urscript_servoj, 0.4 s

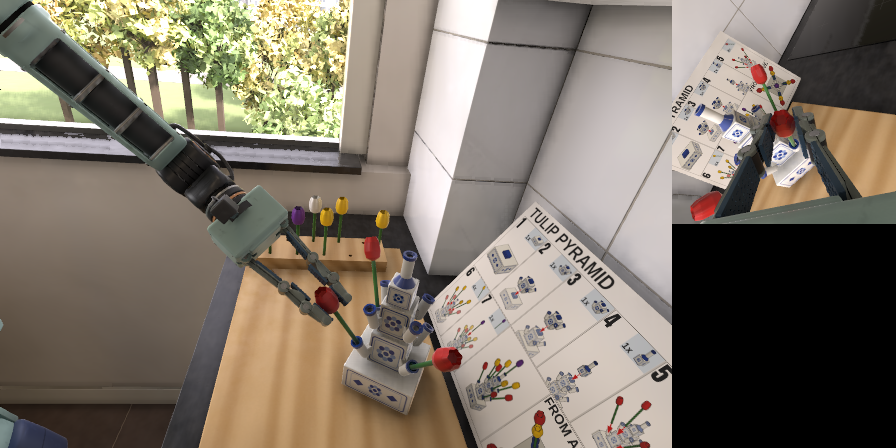R joints -23 21 -12 119 -89 49 -17, 592 -108 1118, 57 -69 -45, -81 -38 -44, 26. Torso joints 389. Base. Camera 447 -464 1468, 33 80 -51, 94 -34 8
servoj([-0.3990, 0.3720, -0.2180, 2.0738, -1.5619, 0.8510, -0.2966])
rq_move(207)
set_torso([0.389])
set_base([0.000, 0.000, 0.0000])

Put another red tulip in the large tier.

servoj([-0.3959, 0.3921, -0.2191, 2.0668, -1.5728, 0.8456, -0.2788])
rq_move(221)
